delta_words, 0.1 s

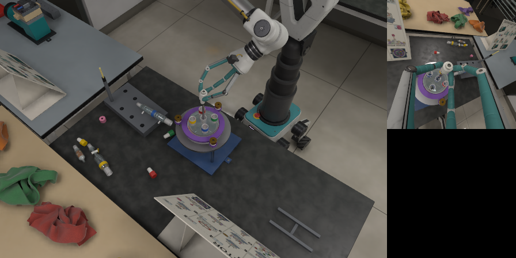R 15 802 707, -72 67 -16, -22 0 98, 19, tips 0 -30 201, 7 3 199, -8 3 199. Base. Camera 1130, -2 82 57, 100 2 0

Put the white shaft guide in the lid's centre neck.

R down 6 near 1 tipaway 0 close 15t500512497i498491497m501491498 B500500500
